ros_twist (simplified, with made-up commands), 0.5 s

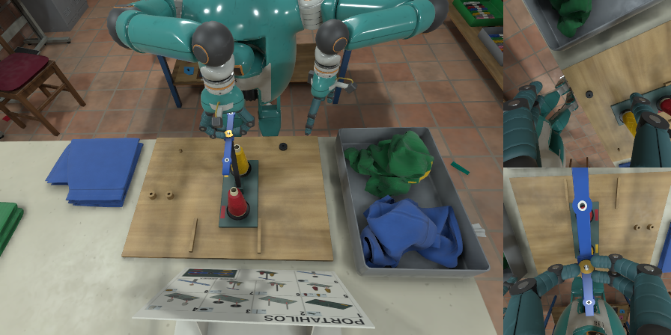R 525 -3 1124, 0 -2 -100, 2 -100 2, 13, tips 0 -18 130, 12 13 130, -12 13 131. L 371 237 1038, 0 0 -100, 90 -45 0, 126, tips 0 74 146, 12 -73 147, -12 -73 147. Base. Camera 960 103 1622, -56 -8 -83, -4 100 -6

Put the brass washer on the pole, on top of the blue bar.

right_twist: {linear: {x: 0.000, y: 0.000, z: 0.000}, angular: {x: 0.00, y: 0.00, z: 0.00}}
right_gripper: {position: 0.017}
right_thumb: {thumb_x: 0.000, thumb_y: -0.013, thumb_z: 0.004}
right_index: {index_x: 0.000, index_y: 0.009, index_z: 0.004}
right_middle: {middle_x: 0.000, middle_y: 0.010, middle_z: 0.003}
left_twist: {linear: {x: -0.008, y: -0.025, z: -0.039}, angular: {x: 0.00, y: 0.00, z: 0.09}}
left_gripper: {position: 0.102}
left_thumb: {thumb_x: 0.000, thumb_y: -0.032, thumb_z: 0.000}
left_index: {index_x: 0.000, index_y: 0.035, index_z: -0.001}
left_middle: {middle_x: 0.000, middle_y: 0.029, middle_z: -0.001}
cmd_vel: {linear: {x: 0.000, y: 0.000}, angular: {z: 0.000}}
